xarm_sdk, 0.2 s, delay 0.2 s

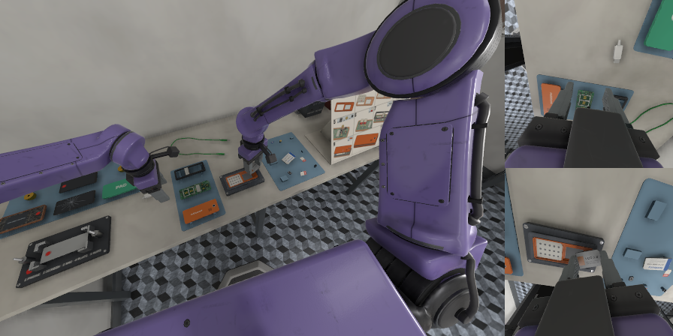R 476 -135 901, 0 -1 -100, 51 -86 1, 42. L 454 181 925, 0 0 -100, 99 12 0, 57. Base. Head -17 54. Camera 119 -21 1411, 56 -17 -81, -29 -96 0
right.set_servo_cartesian([475.9, -134.9, 900.8, 179.5, 0.1, 30.3])
right.set_gripper_position(384)
left.set_servo_cartesian([454.0, 180.9, 925.2, -179.9, 0.0, 96.7])
left.set_gripper_position(516)
base.move(0.0, 0.0, 0.0)
head.move(-17.1, 54.4)

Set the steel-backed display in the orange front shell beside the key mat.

right.set_servo_cartesian([461.5, -105.5, 890.5, 179.9, -0.3, 6.8])
right.set_gripper_position(353)
left.set_servo_cartesian([454.1, 181.0, 925.0, -179.9, 0.1, 96.7])
base.move(0.2, 0.0, 0.0)
